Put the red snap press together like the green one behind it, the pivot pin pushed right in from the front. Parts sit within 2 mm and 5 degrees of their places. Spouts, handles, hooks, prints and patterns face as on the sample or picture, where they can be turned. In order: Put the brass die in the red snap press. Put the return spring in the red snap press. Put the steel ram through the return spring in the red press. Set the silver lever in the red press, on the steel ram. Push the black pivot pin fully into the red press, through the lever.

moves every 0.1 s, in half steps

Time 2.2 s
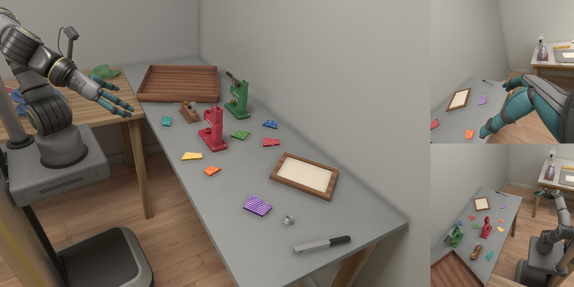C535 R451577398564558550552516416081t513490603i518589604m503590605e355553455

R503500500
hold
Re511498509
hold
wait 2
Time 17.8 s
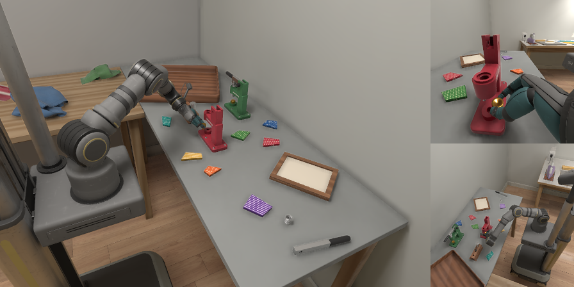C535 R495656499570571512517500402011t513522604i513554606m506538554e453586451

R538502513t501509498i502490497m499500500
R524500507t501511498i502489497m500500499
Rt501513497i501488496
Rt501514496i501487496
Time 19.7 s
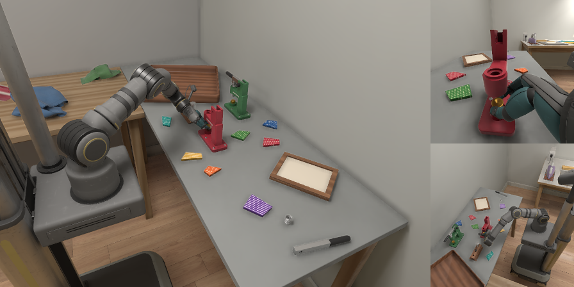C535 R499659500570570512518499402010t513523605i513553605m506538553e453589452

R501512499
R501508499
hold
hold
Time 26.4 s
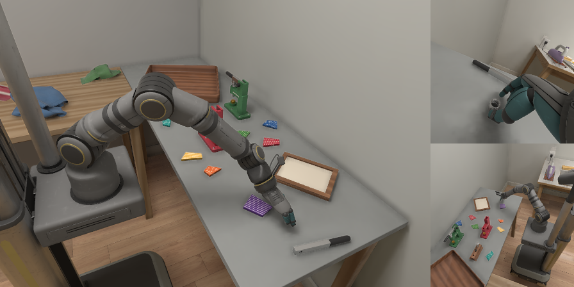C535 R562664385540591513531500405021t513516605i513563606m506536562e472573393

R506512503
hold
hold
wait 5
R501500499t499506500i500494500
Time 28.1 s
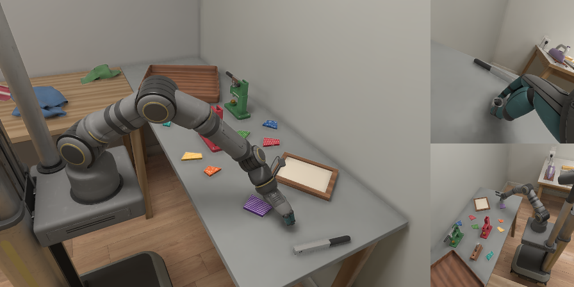C535 R562666386541590513531500405009t512523605i513553606m506536562e473575393

Rt501513496i502488496
Rt502514496m500500497
Rm500500497
R500496500
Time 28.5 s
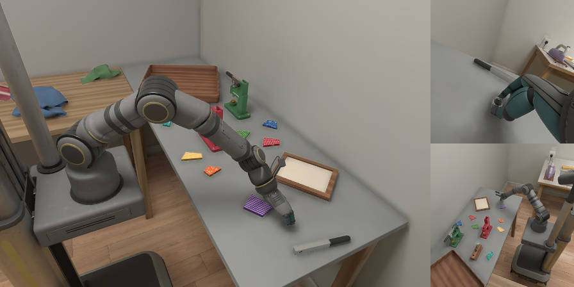C535 R562666386541590513531500405008t512524604i513552605m506536558e473575393

R500482500i502488496m500500497
R497464503
R488444520500496500500
R475432543500492500500m500500498
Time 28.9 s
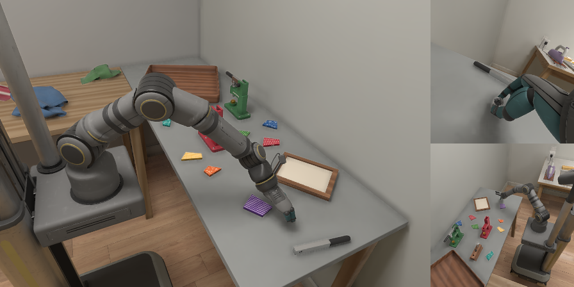C535 R562662386541590513531500405008t513524604i513552605m506537555e471572393

R461426574500486500500
R448426598500484500500
R438430614500480500500m500501499
R433432621500480500500
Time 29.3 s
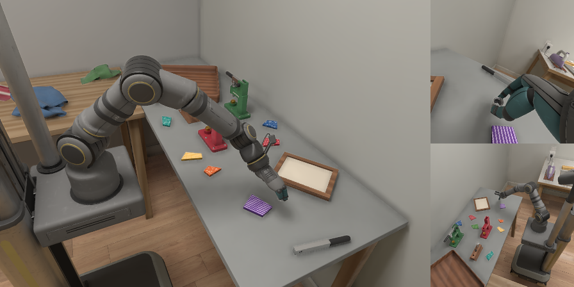C535 R557652396540590516537500407008t513524604i513552605m506537554e464563396

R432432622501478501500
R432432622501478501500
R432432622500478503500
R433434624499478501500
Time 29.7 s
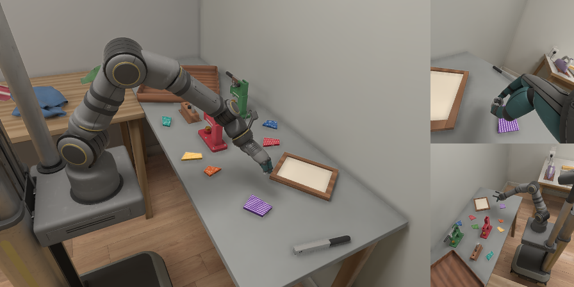C535 R545641417538590521548500412008t513524604i513552605m506537553e454556401

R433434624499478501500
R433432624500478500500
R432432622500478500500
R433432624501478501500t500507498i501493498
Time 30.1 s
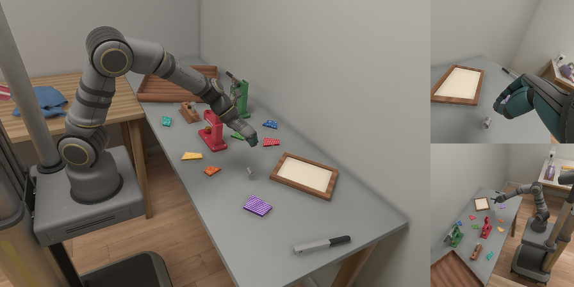C535 R537632433536590524557500417000t514533602i514544603m506537553e446551404

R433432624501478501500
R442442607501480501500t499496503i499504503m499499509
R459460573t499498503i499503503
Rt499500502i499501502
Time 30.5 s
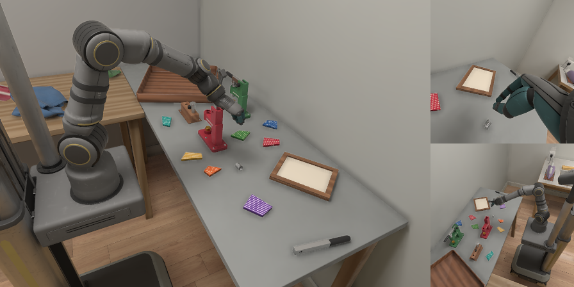C535 R527623451532590528565500424000t513532603i514545604m505536558e440549407

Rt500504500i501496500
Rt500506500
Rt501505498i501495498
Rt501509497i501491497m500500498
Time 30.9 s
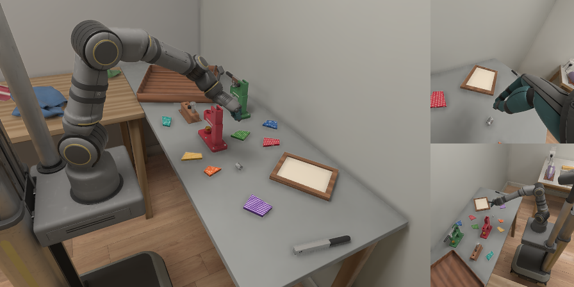C535 R525621454532590529567500425000t513534605i514544606m505536562e439549407

R500502497497498500500t501504498i501495498m500500499
R497506497496494501500t500493500i499507500
R494514494490488501500t500483500i499518500m500500502
R490522493483480503500t500482500i499519500
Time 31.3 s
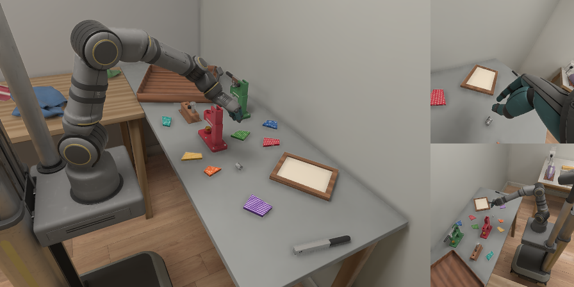C535 R524622453530591527569499428007t513525604i513553605m505536562e439549407

R486530491476472504500i499514500
R483536488472464505500
R480540488469460505500
R479540487467458504500
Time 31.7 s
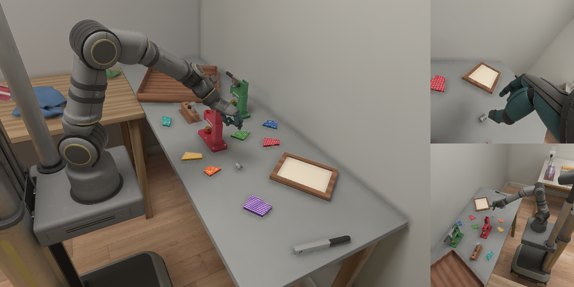C535 R522627452524595519581491442021t513516604i513563605m505536563e439549407

R480542488467458504500
R482542490466458505500
R483544491466458505500
R486544494466458505500
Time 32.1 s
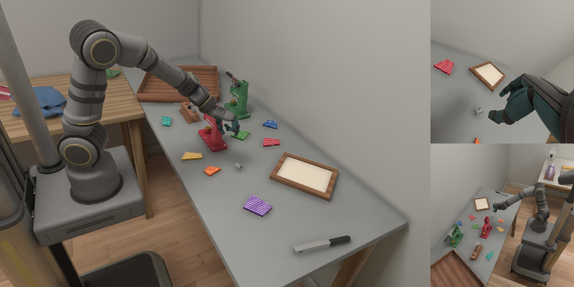C535 R519634450520598507591484463022t513515604i513563605m505536563e438549407

R490544496466458505500
R494542497466458505500
R500542500466458505500
R503544500466458505500
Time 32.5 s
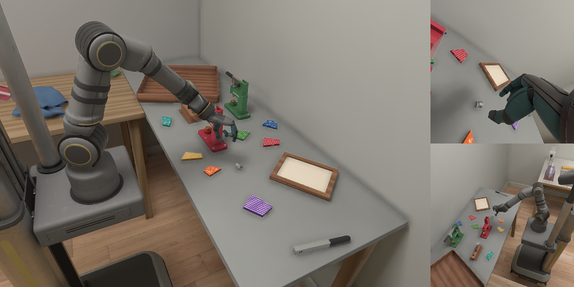C535 R517639449517598495597482483022t513515604i513563605m505536563e441550407

R508544503466460505500
R511544506466460505500
R515542507467458504500
R518544510469458505500
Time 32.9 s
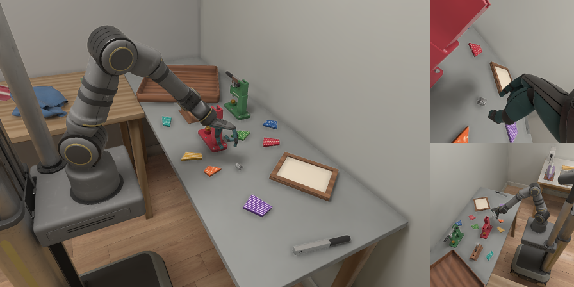C535 R519647449517596480598484510022t513515604i513563605m505536563e447552408

R521544510469458505500
R524544513466458505500
R527544513466458505500
R527544513466458505500
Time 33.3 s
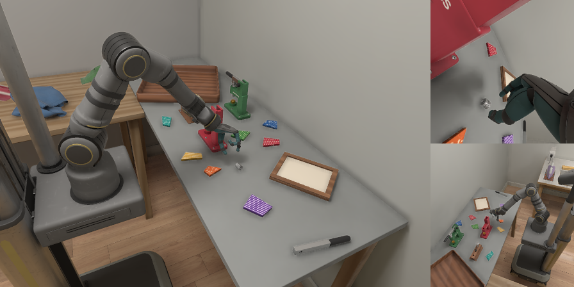C535 R522653451520592467594491533022t513515604i513563605m505536563e454556410

R527548510469460505500
R527552505470462504500
R526556495477470503500
R524556488484480501500
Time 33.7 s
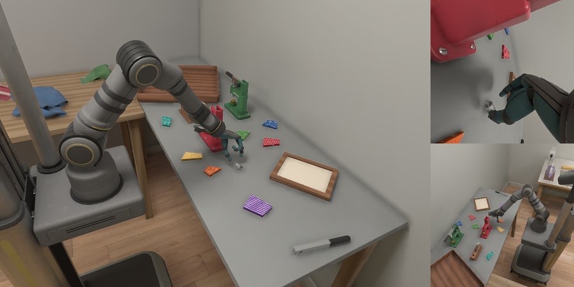C535 R526661451525587458586499551022t513515604i513563605m505536563e460561412

R519550482
R514540483
R509526486
hold
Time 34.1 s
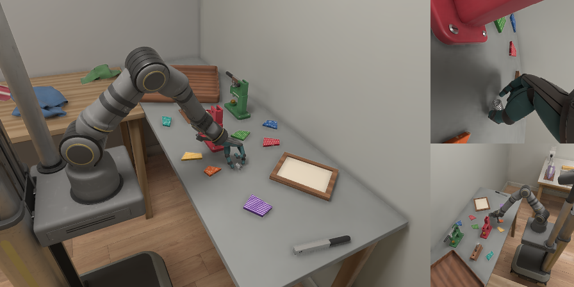C535 R528666449527586457585500553022t513515604i513563605m505536563e464565412

hold
hold
R500500500
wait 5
R503500497t500504500i500496500
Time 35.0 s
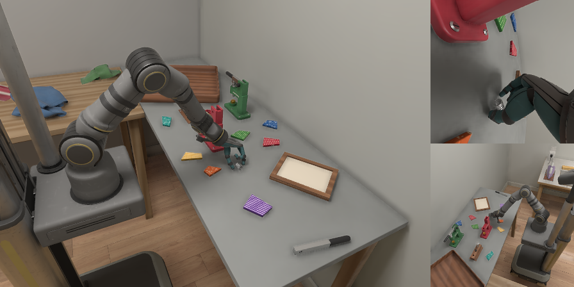C535 R529667449527586457585500553022t513515604i513563605m505536563e464565412

R504500496t500505500i500495500
Rt500505500i500495500
Rt500504500i500495500
Rt500504500i500495500
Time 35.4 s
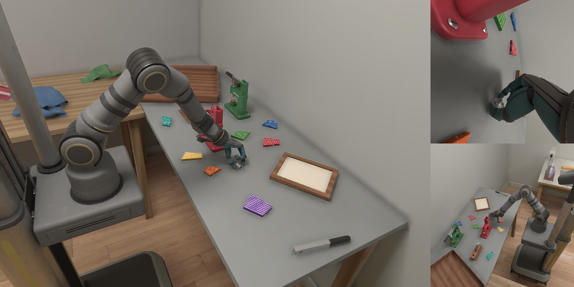C535 R529667448527586457585500553013t513521604i513557605m505536563e465565412

Ri500495500
Rt500504500i500495500
Ri500494500
Rt500501500i500497499
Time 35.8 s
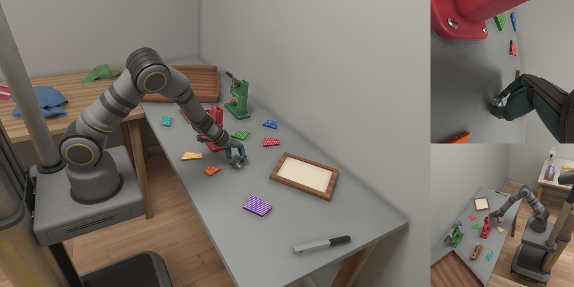C535 R529667448527586457585500553009t513523605i513553606m505536563e465565412

Rt500505498i501493497m500500498
Rt501511497i502489496m500500497
Rt501513496i502489496
R501496499m500500497e502500493
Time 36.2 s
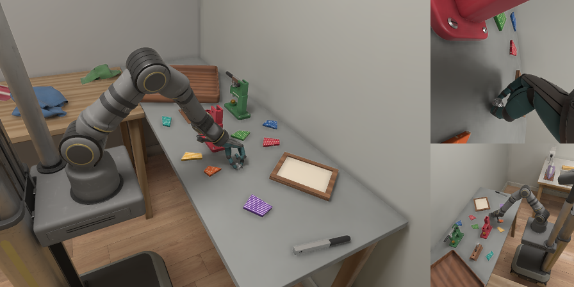C535 R529667448527586457585500553008t513524604i513552605m505537560e465565412

R501482499
R500466500503500500500m500500497
R500440508508504500500
R500422517517510500500
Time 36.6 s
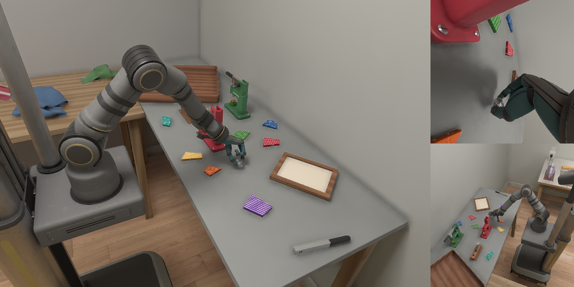C535 R529662449526587459585499552008t513524604i513552605m505537557e463563411

R500410531527516499500t501511497m500500498
R498406541537522498500
R499404548542524498500
R498406552545526498500m500500498
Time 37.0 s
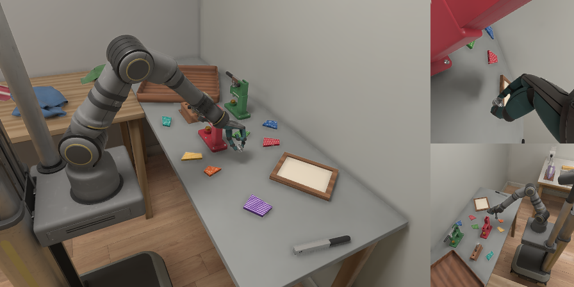C535 R529649455523593472590490542008t513524604i513552605m505537555e456558409

R498406552545526498500
R498406552547526496500
R498408552547526496500m500501499
R495410552547526496500
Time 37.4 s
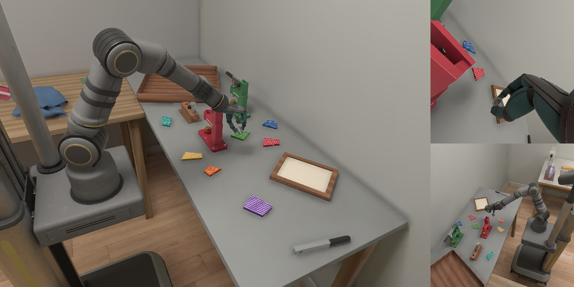C535 R528635464522597491595480526008t513524604i513552605m505537553e449554408

R494416554547526496500
R489420558547526496500
R485428559547526496500
R481438563545526498500
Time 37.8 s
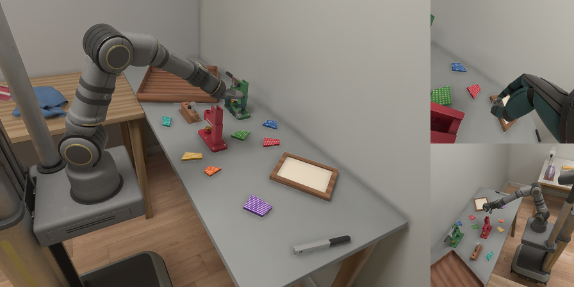C535 R527625472524597509596475510008t513524604i513552605m505538553e445551409

R475448566545526498500
R469458569545526498500
R464468574547526496500
R458476577547526496500
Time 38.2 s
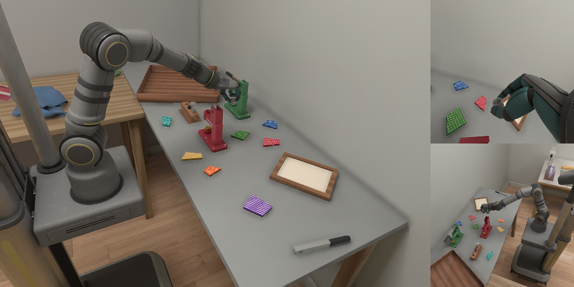C535 R522617484528591530596474488008t513524604i513552605m505538553e443551411

R454484581548526498500
R448492584548526498500
R445498587548526498500e522518534
R444502585547526496500
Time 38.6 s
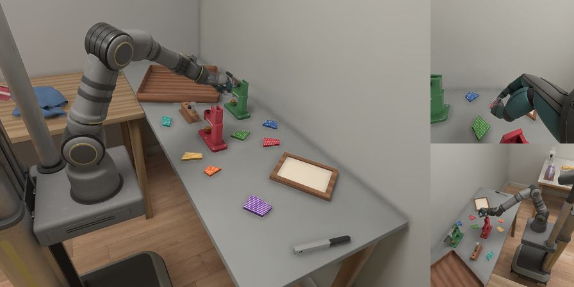C535 R515615497535581547593478470008t513524604i513552605m505538553e444552415

R445512573547528496500
R445520556548526498500
R447536529548526498500
R448550503548526498500
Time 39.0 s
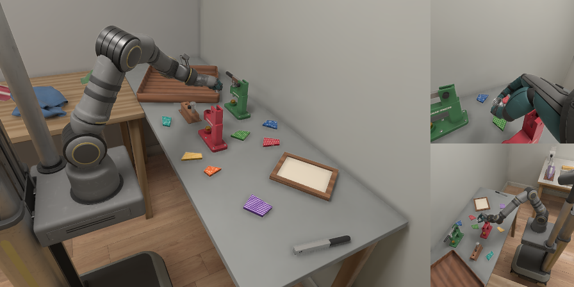C535 R507618506543568559587486453008t513524604i513552605m505538553e447555420

R452562480547526496500
R455572463545526498500
R465574461537522498500
R474570467527516499500
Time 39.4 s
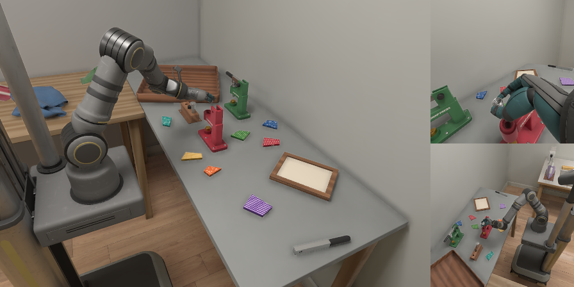C535 R501628502552553567580496440008t513524604i513552605m505538553e447557424

R486558480517510500500
R493544490
hold
hold
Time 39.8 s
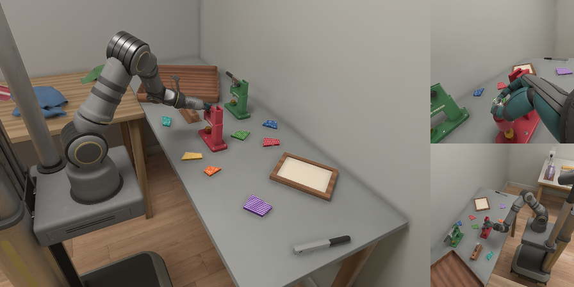C535 R499635500554550568578499438008t513524604i513552605m505538553e450560427

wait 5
R503500497
hold
hold
hold
hold
R501498499
hold
hold
